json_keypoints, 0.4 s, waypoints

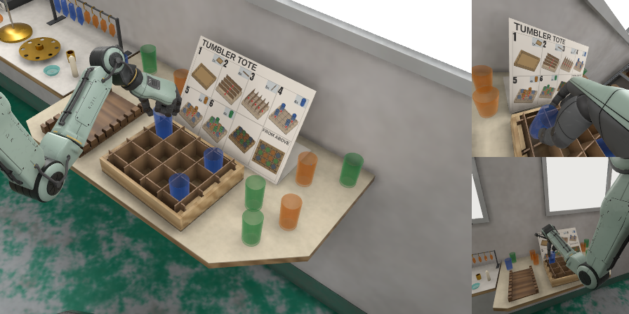R 617 73 148, 12 12 -99, 69 -73 0, 32, tips 20 22 148, 20 91 150, 8 54 76, -14 52 67. Base. Camera -168 -810 1160, 55 43 -72, 64 -77 3
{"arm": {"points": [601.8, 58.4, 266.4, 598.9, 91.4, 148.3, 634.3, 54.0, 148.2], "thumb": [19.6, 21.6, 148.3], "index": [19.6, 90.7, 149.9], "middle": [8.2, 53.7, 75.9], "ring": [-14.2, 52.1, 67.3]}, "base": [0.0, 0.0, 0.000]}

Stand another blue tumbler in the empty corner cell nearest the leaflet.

{"arm": {"points": [599.8, 57.1, 228.4, 602.6, 84.6, 110.2, 627.5, 58.3, 110.2], "thumb": [20.5, 34.2, 146.4], "index": [21.6, 77.8, 148.0], "middle": [8.3, 53.3, 76.2], "ring": [-14.3, 52.2, 67.3]}}
